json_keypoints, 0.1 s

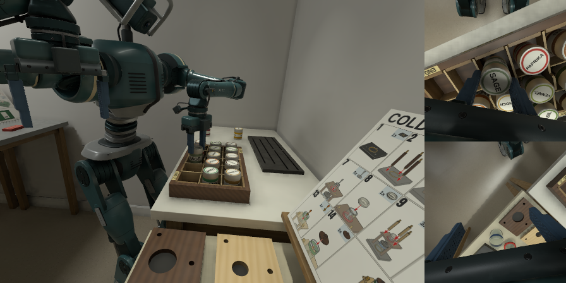R 259 -361 263, -1 0 -100, 26 97 0, 110. L 318 15 93, 0 0 -100, 22 97 0, 48. Base. Camera 649 -575 347, -39 86 -32, 90 43 5
{"right": {"points": [259.3, -360.8, 382.9, 241.7, -423.7, 263.0, 275.3, -298.1, 262.7]}, "left": {"points": [317.3, 14.9, 212.7, 325.2, 47.8, 92.7, 310.0, -18.3, 92.8]}, "base": [0.0, 0.0, 0.000]}

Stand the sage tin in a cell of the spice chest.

{"right": {"points": [259.2, -360.8, 382.8, 241.6, -423.7, 263.0, 275.3, -298.1, 262.7]}, "left": {"points": [317.4, 15.1, 195.7, 324.3, 44.0, 75.7, 310.9, -14.5, 75.8]}}
